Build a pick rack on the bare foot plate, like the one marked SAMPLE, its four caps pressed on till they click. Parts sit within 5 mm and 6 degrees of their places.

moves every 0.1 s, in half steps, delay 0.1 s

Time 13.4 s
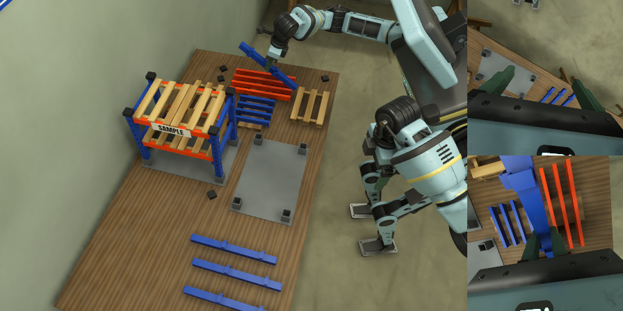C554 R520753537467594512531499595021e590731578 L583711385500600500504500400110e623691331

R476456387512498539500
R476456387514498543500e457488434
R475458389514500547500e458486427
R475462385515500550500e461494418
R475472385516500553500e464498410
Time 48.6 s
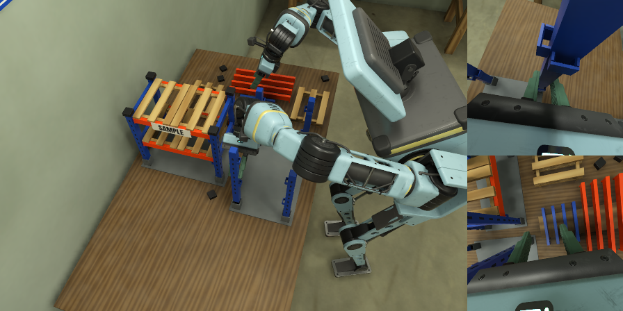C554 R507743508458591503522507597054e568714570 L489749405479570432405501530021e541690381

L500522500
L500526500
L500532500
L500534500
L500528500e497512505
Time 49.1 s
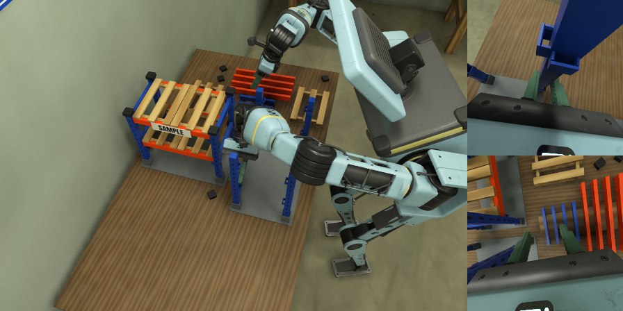C554 R507743508458591503522507597054e568714570 L488757405479570432405500530021e539694381

L502522501e499506506
L502510501
hold
hold
L500500500500500500513
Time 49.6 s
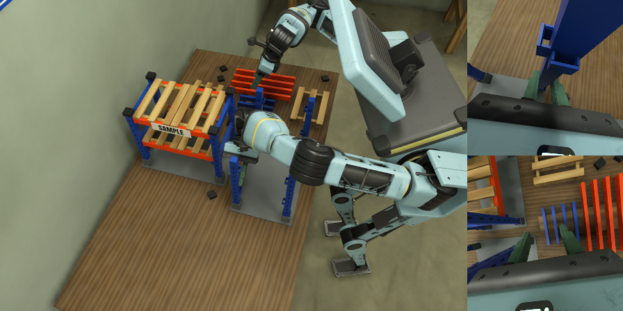C554 R507743508458591503522507597054e568714570 L489760405479570432405500530021e539695382

hold
hold
hold
hold
hold
hold
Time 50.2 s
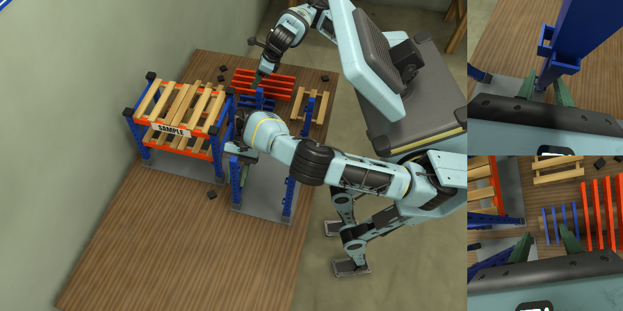C554 R507743508458591503522507597054e568714570 L489760405479570432405500530034e539695382

hold
hold
hold
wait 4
R504504506497500487476 L504480513
R508510515494500472500 L510460530
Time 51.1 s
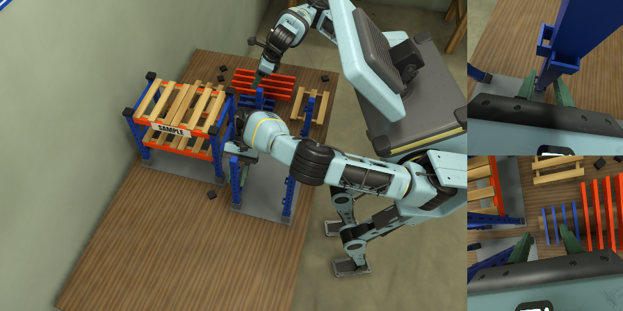C554 R507743508459591503522507597054e568714570 L489760405479570432405500530034e539695382

R512528535490500462500 L513448540
R515546555490500457500 L512440542503500499500
R516562575490502457500 L511422537509500496500
R516572584492500462500 L509404527514500494500e523442507
R514578588495500462500 L510390516519500494500e533424497
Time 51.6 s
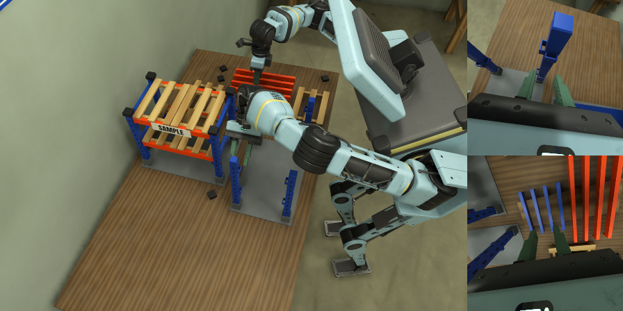C554 R511757525498600493525507596030e573718573 L492739416480575436405501530034e543685387

R511580584497500458500 L514384507523500494500e529432483
R509586567498500459500 L518388491526498493500e524444461
R506582546498500463500 L522400473527498491500e523452445
R504566524499500475500 L532422449527500491500e523458415
R503546508 L541452427524500492500e523470388
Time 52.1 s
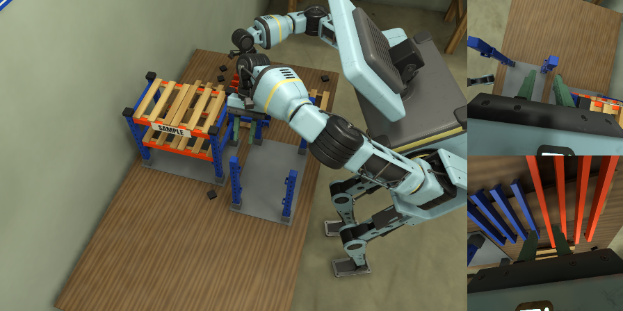C554 R513777541531595490527501596030e570724571 L497712413486588454405500530034e550671379

R502524501503500499500 L544482408521500493500e525486369
L545510397521500493500e530506361
R498500499 L543530392520500492500e535520363
L540542395517500493500e539532374
L534552396516500495500e538550380
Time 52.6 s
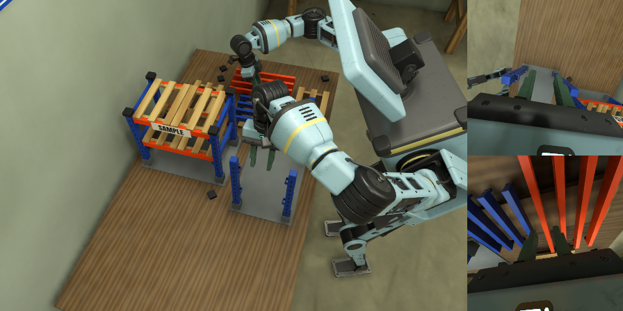C554 R513782541533594491527500596030e568726570 L509712386491596473405500531034e558669344

L530558401514500494500
L529568407517500493500
L526578417517500493500
L520586434519498494500
L514586451519498494500e538556447
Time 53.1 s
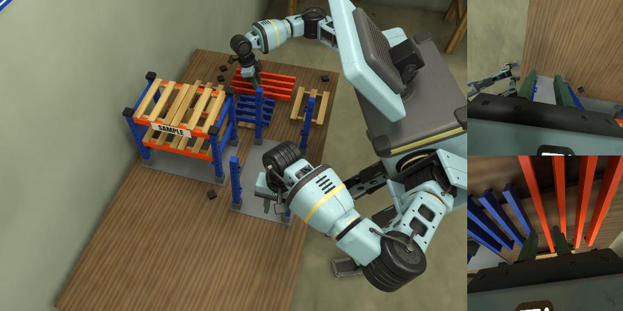C554 R513781541533594491527500596030e568726570 L518733360496600491405499530034e573689311

L508568475514500494500e525536468
L504548491511500496500
L501524498
L500508500
hold
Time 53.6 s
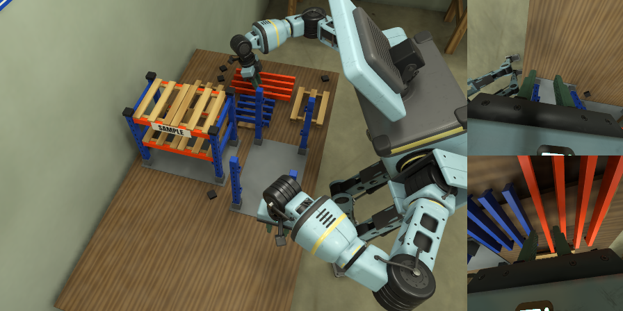C554 R513782541533594491527500596030e568726570 L519745356499600499405500530034e576696306

hold
R500522500
R498544499
R498550499
R500542500
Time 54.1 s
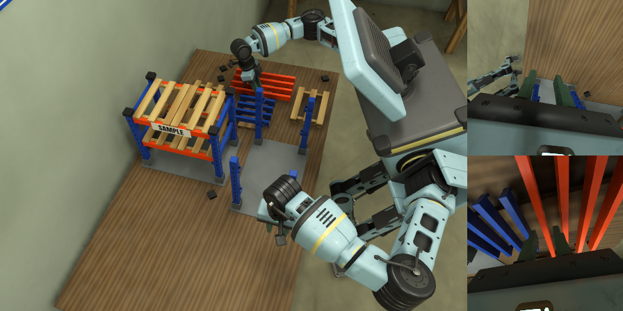C554 R513789541533594491527500596030e568728569 L519745356499600499405500530034e576696306

R500524500
R500508500
hold
R500500500500502500470
hold
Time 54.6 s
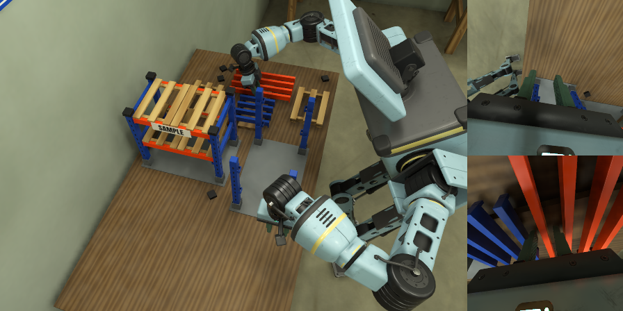C554 R513792541533594491527500596030e568729569 L519745356499600499405500530034e576695306

R500500500500500500500
hold
hold
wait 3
R500482500
R500464500
